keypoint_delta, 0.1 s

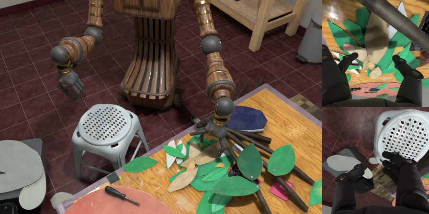R -427 981 988, 0 100 0, 97 0 -23, 33, tips 0 -26 144, 23 25 147, 0 25 147, -23 25 147. L 228 1083 749, -13 98 -16, 67 -3 -74, 84, tips 0 52 145, 23 -103 129, 0 -50 147, -23 -103 129. Camera 1149, 0 74 68, 100 0 0

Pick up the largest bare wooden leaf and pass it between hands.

R500500500496500501504500499t500500500i500500500m500500500r500500500 L501506500503499496497499503t500500500i500501500m500500500r500501500
